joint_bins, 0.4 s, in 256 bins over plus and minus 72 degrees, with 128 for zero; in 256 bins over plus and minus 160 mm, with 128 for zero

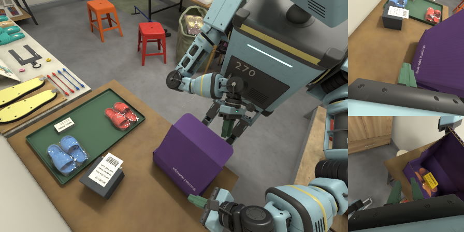R joints 55 13 -75 135 5 -98 11, 335 52 932, 58 39 -71, 81 -37 45, 25. L joints 88 26 -72 61 106 -62 -61, 629 91 917, 8 -68 -73, -99 -12 0, 0. Torso joints 460. Base. Camera 776 39 1498, -50 -30 -81, -64 75 12

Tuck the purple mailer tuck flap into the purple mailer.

163 117 142 121 183 104 113 66 115 121 131 113 137 136 106 1 128 128 128 128
